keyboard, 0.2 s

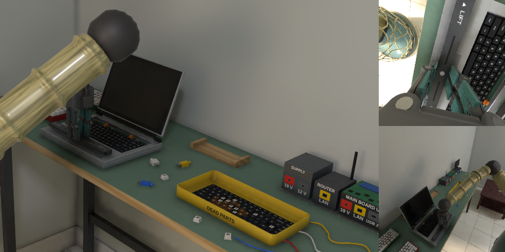R -296 718 1722, 1 100 0, 69 0 72, 29. Camera 779, 3 37 93, 100 -7 0

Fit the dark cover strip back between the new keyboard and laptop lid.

> d20 r6 w20 x9
